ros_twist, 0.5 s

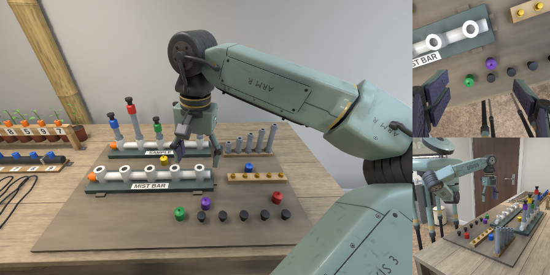R 571 24 192, -1 0 -100, -29 -96 0, 85. Base. Head 0 35. Camera 244 0 490, 82 0 -58, 0 -100 0

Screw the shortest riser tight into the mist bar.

twist: {linear: {x: 0.256, y: -0.131, z: -0.037}, angular: {x: -0.01, y: 0.00, z: -1.67}}
gripper: {position: 0.035}
cmd_vel: {linear: {x: 0.000, y: 0.000}, angular: {z: 0.000}}
head: {pan: 0.00, tilt: 0.00}
